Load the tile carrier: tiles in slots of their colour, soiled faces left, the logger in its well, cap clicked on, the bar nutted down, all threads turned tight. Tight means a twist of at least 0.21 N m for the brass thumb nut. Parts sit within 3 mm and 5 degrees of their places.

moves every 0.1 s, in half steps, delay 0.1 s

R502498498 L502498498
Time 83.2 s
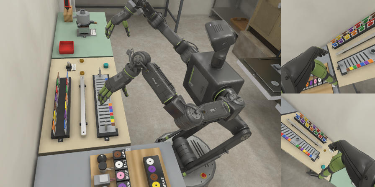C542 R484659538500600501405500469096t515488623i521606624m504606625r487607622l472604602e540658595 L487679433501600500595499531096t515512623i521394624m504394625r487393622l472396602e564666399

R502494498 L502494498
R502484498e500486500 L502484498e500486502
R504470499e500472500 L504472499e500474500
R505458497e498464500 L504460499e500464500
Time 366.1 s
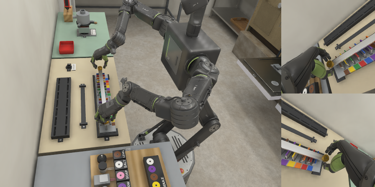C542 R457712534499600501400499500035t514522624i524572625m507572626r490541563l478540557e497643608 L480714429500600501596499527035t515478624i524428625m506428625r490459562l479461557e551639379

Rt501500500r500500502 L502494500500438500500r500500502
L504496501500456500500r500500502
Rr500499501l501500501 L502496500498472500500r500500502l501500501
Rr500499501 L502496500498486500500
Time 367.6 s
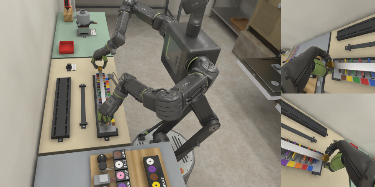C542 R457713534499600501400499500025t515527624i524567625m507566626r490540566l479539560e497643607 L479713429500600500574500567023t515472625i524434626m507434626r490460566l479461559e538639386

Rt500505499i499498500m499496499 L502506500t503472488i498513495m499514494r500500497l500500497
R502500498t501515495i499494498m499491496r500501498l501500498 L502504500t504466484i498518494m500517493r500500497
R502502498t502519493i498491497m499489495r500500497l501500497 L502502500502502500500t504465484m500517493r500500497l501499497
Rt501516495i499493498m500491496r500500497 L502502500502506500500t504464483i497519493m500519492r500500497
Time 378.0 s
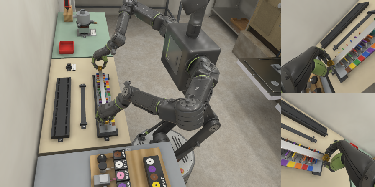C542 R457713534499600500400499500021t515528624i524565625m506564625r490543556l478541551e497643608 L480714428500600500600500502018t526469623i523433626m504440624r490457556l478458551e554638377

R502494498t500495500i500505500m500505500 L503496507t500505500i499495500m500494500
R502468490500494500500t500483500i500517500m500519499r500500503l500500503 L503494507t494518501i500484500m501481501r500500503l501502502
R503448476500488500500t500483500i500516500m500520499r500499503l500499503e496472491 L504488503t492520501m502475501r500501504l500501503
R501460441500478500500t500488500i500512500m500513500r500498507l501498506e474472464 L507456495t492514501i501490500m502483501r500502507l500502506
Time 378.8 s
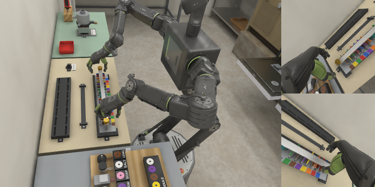C542 R457710519500600501402500481060t515509624i524584625m506585625r490541562l478540557e490639598 L485699423500600500600500501061t516490625i523415626m506415625r490458563l478460558e563632375

R502512498500498502500r500500502 L549458447t499500500
R501504504r500500502l501500501 L528476471r500501501l500500501
R499504504 Lr500501501
L500500502500498498500
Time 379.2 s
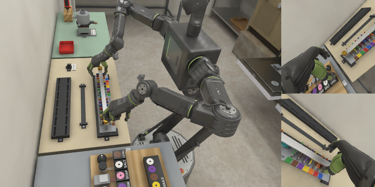C542 R457713518499600501402499479060t515509624i524584625m506585625r490541565l478540559e489641596 L493692413499600500600501502060t515491625i523415626m506416625r490459565l479461559e581636371

Rl500499501 Lr500500501
L502498502500500500500
hold
hold
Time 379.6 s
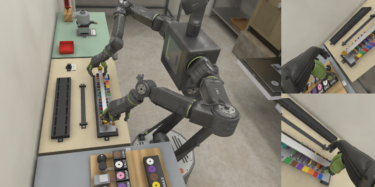C542 R457713518499600501402500479060t515509624i524584625m506585625r490541566l478539560e489641596 L493692413500600500600500503060t515491625i523415626m506416625r490460566l478461559e581635371

L502498500
R500504500
R500510500
R502514502
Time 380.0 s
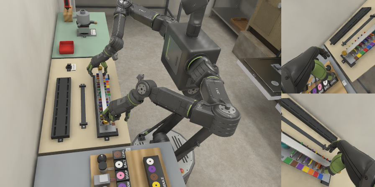C542 R457714518499600501402499480060t515509624i524584625m506585625r490541566l478539560e489641596 L493692413500600500600500503060t515491625i523415626m506416625r490460566l478461559e581636371

R504514503
R504510501
R502504498
R502502498
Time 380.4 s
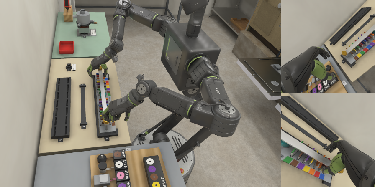C542 R457717518499600501402499480060t515509624i524584625m506585625r490541566l478539560e488643596 L493692413500600500600500503060t515491625i523415626m506416625r490460566l478461559e581636371

R502502498
R502502498
R502502498
hold
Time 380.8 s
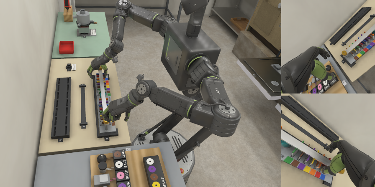C542 R457718517499600501402499480060t515509624i524584625m506585625r490541566l478539560e488643595 L493692413500600500600500503060t515491625i523415626m506416625r490460566l478461559e581636371

R502500500
hold
hold
R502496502
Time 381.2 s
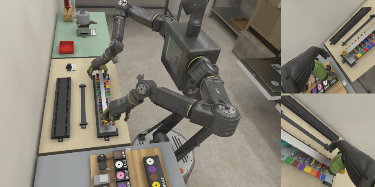C542 R457718517499600501402499480060t515509624i524584625m506585625r490541566l478539560e488644595 L493692413500600500600500503060t515491625i523415626m506416625r490460566l478461559e581636371

hold
R502494502
hold
R502494502
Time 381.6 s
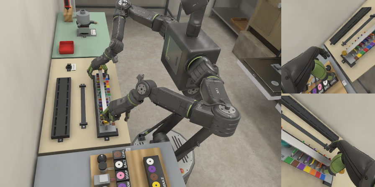C542 R457717517499600501402499480060t515509624i524584625m506585625r490541566l478539560e488643595 L493692413500600500600500503060t515491625i523415626m506416625r490460566l478461559e581636371

R502490502
R502484500
R502480500
R502482502
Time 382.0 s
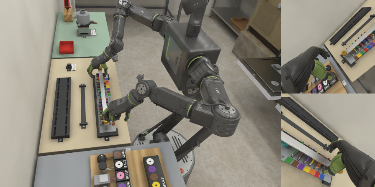C542 R457715517499600501402499479060t515509624i524584625m506585625r490541566l478539560e488643595 L493692413500600500600500503060t515491625i523415626m506416625r490460566l478461559e581636371

R502488502
hold
hold
hold
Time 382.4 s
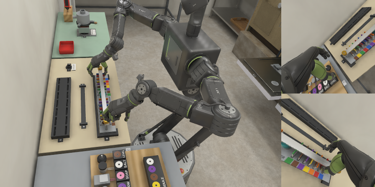C542 R457713517499600501402499479060t515509624i524584625m506585625r490541566l478539560e488641596 L493692413500600500600500503060t515491625i523415626m506416625r490460566l478461559e581636371

hold
hold
hold
hold
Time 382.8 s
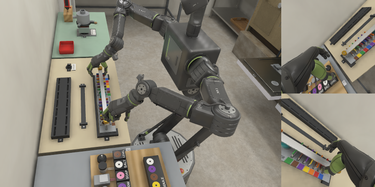C542 R457713517499600501402499480060t515509624i524584625m506585625r490541566l478539560e488641596 L493692413500600500600500503060t515491625i523415626m506416625r490460566l478461559e581636371

hold
hold
R499470516
R497450528
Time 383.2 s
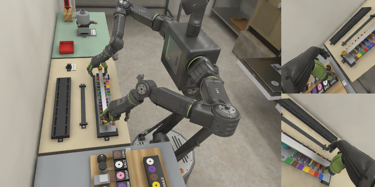C542 R457713518500600501402500479060t515509624i524584625m506584625r490541566l478539560e489641596 L493692413500600500600500503060t515491625i523415626m506416625r490460566l478461559e581636371

R496482532
R497528528
R499532516
R499514504
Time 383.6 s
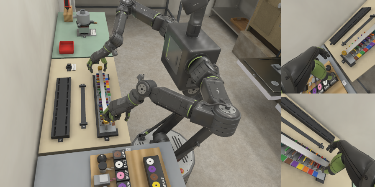C542 R456712524500600501402500480060t515509624i524584625m506584625r490541566l478539560e493641602 L493692413500600500600500503060t515491625i523415626m506416625r490460566l478461559e581636371

R500506500
hold
R504500501
hold
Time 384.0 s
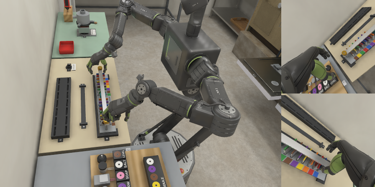C542 R456713524499600501402500479060t515509624i524584625m506584625r490541566l478539560e492642602 L493692413500600500600500503060t515491625i523415626m506416625r490460566l478461559e581636371

R502498502
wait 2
R500506500
R500512502
R502514502e497500495
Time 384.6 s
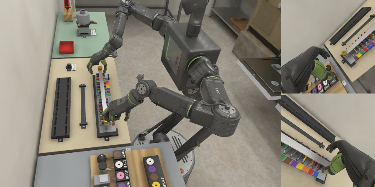C542 R456714524499600501402499480060t515509624i524584625m506584625r490541566l478539560e492643602 L493692413500600500600500503060t515491625i523415626m506416625r490460566l478461559e581636371

R502512500
R502508498
hold
R502502500
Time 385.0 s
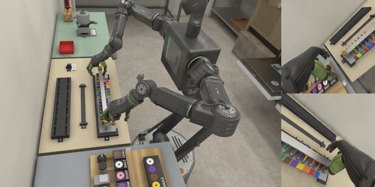C542 R455717524499600501402499480060t515509624i524584625m506584625r490541566l478539560e492643601 L493692413500600500600500503060t515491625i523415626m506416625r490460566l478461559e581636371

R502502498
hold
R502500498
R502500500
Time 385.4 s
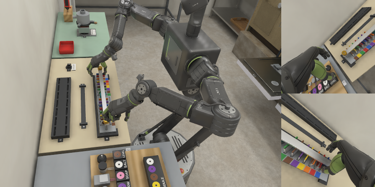C542 R456718523499600501402499480060t515509624i524584625m506584625r490541566l478539560e491643601 L493692413500600500600500503060t515491625i523415626m506416625r490460566l478461559e581636371

R502500500
hold
hold
R502496502
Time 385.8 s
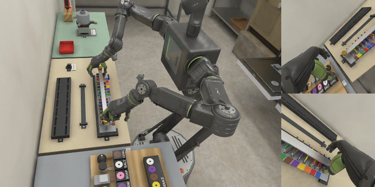C542 R456718523499600501402500480060t515509624i524584625m506584625r490541566l478539560e491644600 L493692413500600500600500503060t515491625i523415626m506416625r490460566l478461559e581636371

R502494502
hold
R502494502
R502490502
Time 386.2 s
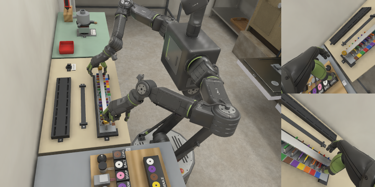C542 R456718523499600501402499479060t515509624i524584625m506584625r490541566l478539560e491643601 L493692413500600500600500503060t515491625i523415626m506416625r490460566l478461559e581636371

R502486500
R502484500
R502482500
R502486500
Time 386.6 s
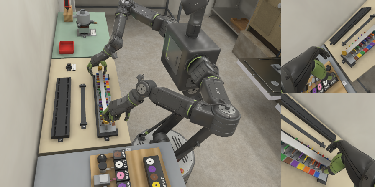C542 R456715523499600501402499480060t515509624i524584625m506584625r490541566l478539560e492642601 L493692413500600500600500503060t515491625i523415626m506416625r490460566l478461559e581636371

R502492500
R502496502
hold
hold
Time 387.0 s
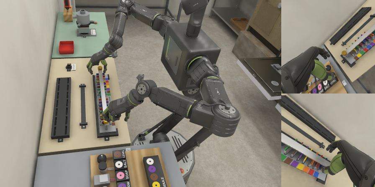C542 R456713523499600501402499480060t515509624i524584625m506584625r490541566l478539560e492642601 L493692413500600500600500503060t515491625i523415626m506416625r490460566l478461559e581636371

R502498500
hold
R502494498
R504470489
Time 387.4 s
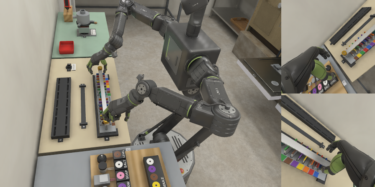C542 R456713523499600501402499480060t515509624i524584625m506584625r490541566l478539560e492642601 L493692413500600500600500503060t515491625i523415626m506416625r490460566l478461559e581636371

R508450471
R514462438
R519490412
R514520427e458500422
